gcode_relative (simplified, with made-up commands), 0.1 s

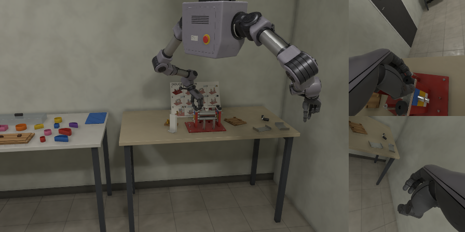R 321 -385 312, 0 0 -100, 94 34 0, 36, tips 15 21 125, 23 72 126, 5 72 125, -11 40 66, -27 38 59. L 271 411 164, 1 1 -100, -19 98 1, 18, tips 15 -31 124, 22 -64 125, 5 -64 125, -12 -43 56, -28 -40 51. Base. Camera -1059 -1083 822, 57 75 -34, 80 -60 0

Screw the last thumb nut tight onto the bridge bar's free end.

T2 G91 G1 X0.1 Y0.5 Z0.1 A0.1 B0.0 C-12.1 S3.1
